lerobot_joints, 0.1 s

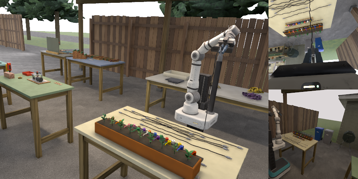R joints -77 -7 64 -48 106 61, 285 263 689, 72 -5 -70, 9 100 1, 14. Torso joints 502. Base. Camera 1868 741 816, -74 -61 -29, -65 76 6
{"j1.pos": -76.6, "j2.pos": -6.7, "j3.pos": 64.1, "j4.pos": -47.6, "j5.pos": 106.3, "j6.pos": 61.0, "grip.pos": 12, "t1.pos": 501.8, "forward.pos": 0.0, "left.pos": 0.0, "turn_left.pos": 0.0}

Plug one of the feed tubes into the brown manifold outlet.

{"j1.pos": -76.7, "j2.pos": -6.7, "j3.pos": 64.1, "j4.pos": -47.6, "j5.pos": 106.3, "j6.pos": 61.0, "grip.pos": 0, "t1.pos": 501.8, "forward.pos": 0.0, "left.pos": 0.0, "turn_left.pos": 0.0}
